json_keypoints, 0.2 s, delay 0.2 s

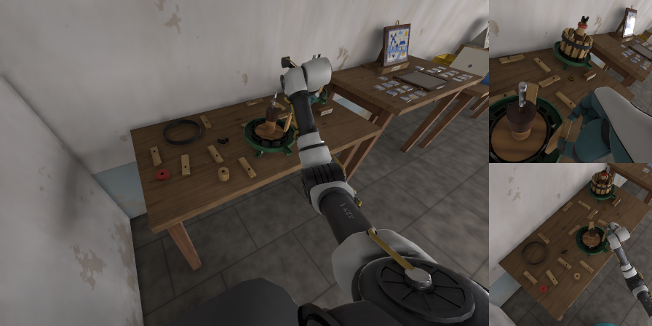R 618 -525 250, 27 13 -95, 51 -86 2, 15, tips 15 26 125, 15 68 126, 6 44 66, -10 42 59, -21 41 53. Base. Head -26 43. Camera 97 -42 632, 61 -32 -72, -44 -90 2
{"arm": {"points": [585.6, -541.1, 365.0, 608.5, -510.1, 250.0, 626.7, -540.3, 250.9], "thumb": [14.8, 25.7, 124.5], "index": [15.3, 68.1, 125.5], "middle": [6.4, 43.8, 65.9], "ring": [-10.0, 41.7, 58.7], "little": [-21.4, 40.6, 53.3]}, "base": [0.0, 0.0, 0.000], "head": [-0.453, 0.751]}

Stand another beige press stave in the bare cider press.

{"arm": {"points": [598.7, -526.0, 347.2, 622.5, -510.2, 230.2, 628.7, -529.9, 230.6], "thumb": [15.9, 36.3, 121.9], "index": [16.2, 58.0, 123.0], "middle": [6.4, 44.8, 63.2], "ring": [-10.0, 42.8, 56.7], "little": [-21.6, 41.7, 51.4]}, "head": [-0.452, 0.752]}
